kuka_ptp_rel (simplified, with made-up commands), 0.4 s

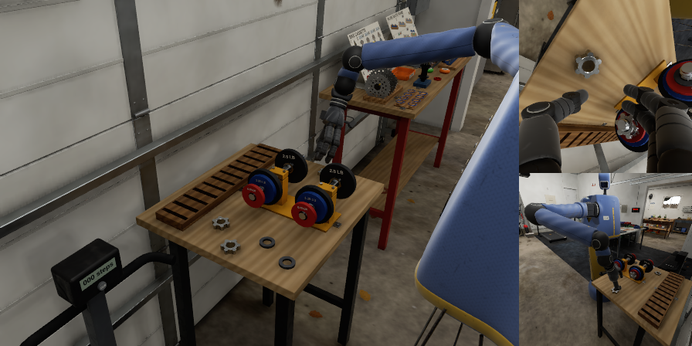R joints 89 58 -103 93 -62 27 -10, 753 -349 88, -10 53 -84, -73 54 42, 59, tips 0 -41 177, 15 40 178, -15 40 178. Torso joints 737. Base. Camera -73 807 831, 61 -62 -50, -71 -70 1

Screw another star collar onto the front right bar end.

PTP_REL {A1 7.45, A2 -4.94, A3 -8.67, A4 7.38, A5 -6.01, A6 -18.49, A7 -27.07}
